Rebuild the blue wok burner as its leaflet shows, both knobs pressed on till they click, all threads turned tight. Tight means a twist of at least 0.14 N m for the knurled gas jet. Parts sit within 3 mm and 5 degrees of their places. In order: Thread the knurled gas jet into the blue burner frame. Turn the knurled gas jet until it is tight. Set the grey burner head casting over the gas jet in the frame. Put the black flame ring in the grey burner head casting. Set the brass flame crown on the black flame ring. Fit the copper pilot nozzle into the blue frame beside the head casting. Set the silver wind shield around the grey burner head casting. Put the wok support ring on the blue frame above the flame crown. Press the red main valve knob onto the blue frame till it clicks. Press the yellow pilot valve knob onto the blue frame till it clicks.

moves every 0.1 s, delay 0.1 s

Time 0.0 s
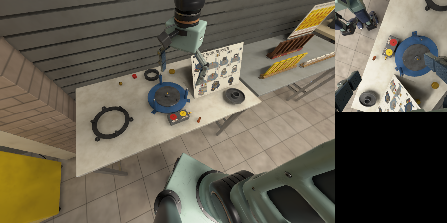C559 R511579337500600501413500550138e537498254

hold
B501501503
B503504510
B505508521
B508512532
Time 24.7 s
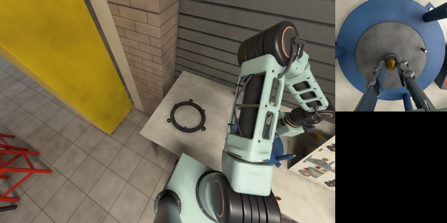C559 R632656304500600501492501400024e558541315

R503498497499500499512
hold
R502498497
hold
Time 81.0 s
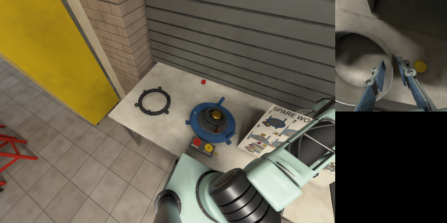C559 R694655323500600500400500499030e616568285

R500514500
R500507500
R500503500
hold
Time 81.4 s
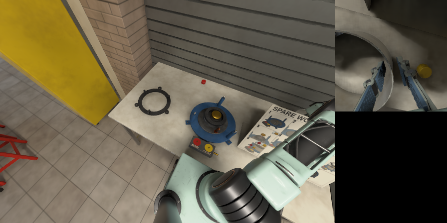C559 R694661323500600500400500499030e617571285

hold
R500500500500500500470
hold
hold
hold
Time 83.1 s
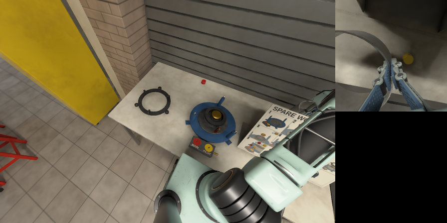C559 R685642329499600500400499501003e609554288

R463468524500503499500
R461469526500503499500
R462471526500503499500
R461472526500503499500
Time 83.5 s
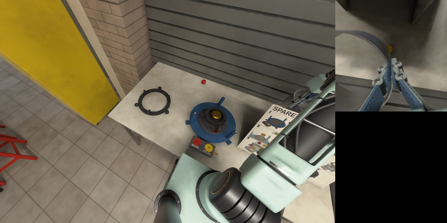C559 R669628339499600500400499507003e597540292

R460472525500503499500
R459473523500503499500
R459473520500504500500
R458472518500504500500
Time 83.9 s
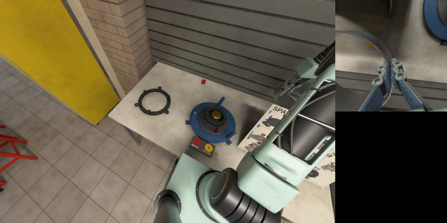C559 R650616351500600500401500512003e585531295

R457472515500504499500
R455471513500503499500
R454471510500504499500e468480495
R455472507499504499500
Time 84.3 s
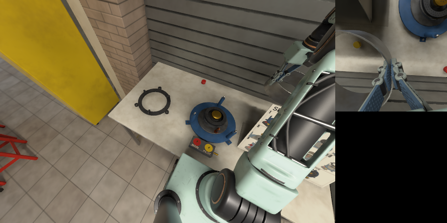C559 R631604358499600500402499519003e573522294

R454472504499504499500
R453471501500503499500
R452471498500504499500
R453472495500504499500
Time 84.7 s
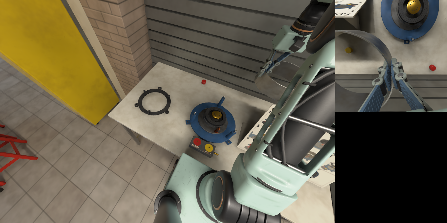C559 R611593360500600500403499525003e560514289

R453473493499504500500
R453474490499503500500
R453476489500503499500
R450482487500504499500
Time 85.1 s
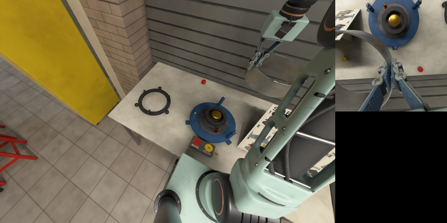C559 R590581357499600500405499531003e550506279

R449490486499504499500
R452506487499503499500
R456520488499503500500
R464533490499504500500
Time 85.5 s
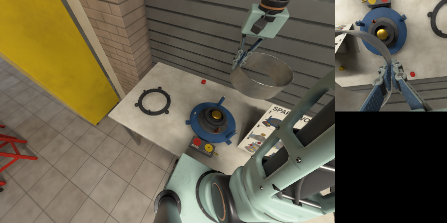C559 R568578351500600501407500537003e543501267

R472542492499504499500
R479549494499504499500
R485549495499503499500
R490551496499503499500
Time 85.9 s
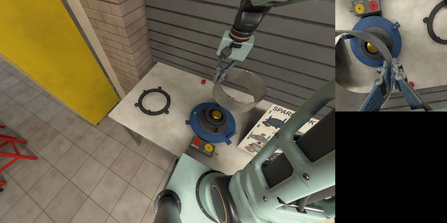C559 R555596348499600501409499542003e541500266

R493552497500504499500
R495552498500504499500
R497549498499503498500
R499542498499502498500
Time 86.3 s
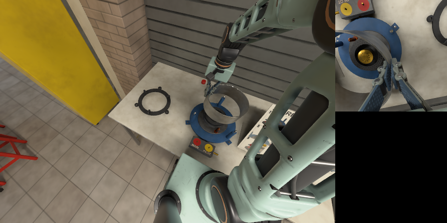C559 R551620347498600501412498547003e540503274

R500532499499502499500e494510520
R500516499
hold
R500498500500500498500
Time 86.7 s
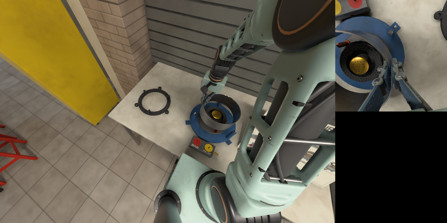C559 R551635347498600500413498550003e539507282

hold
R500498500499500498500
hold
hold
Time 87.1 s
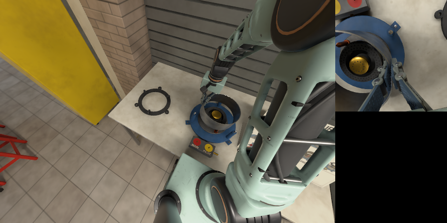C559 R551635347499600500413499550003e538507282

hold
hold
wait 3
R501510499499500498500
R500522499
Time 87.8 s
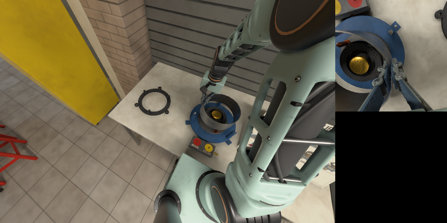C559 R551635347500600500413499550003e538507282

R499528499499500498500
R500527499
R500522499499500498500
R500517499
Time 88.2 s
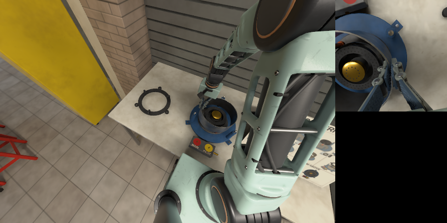C559 R551646347501600500413501550003e538512289

R500512499
R500508500
R500507500
R500507500
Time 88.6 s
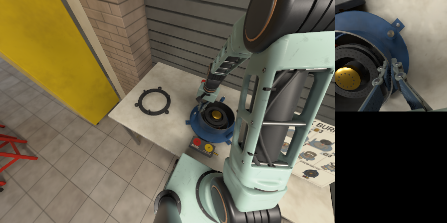C559 R551652347501600500413501550003e538514293

hold
hold
R501499499
hold
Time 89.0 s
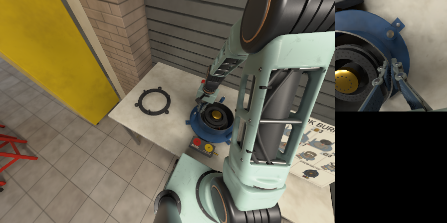C559 R551654347501600500413501550003e538516295

R500500500500500500514
hold
hold
hold
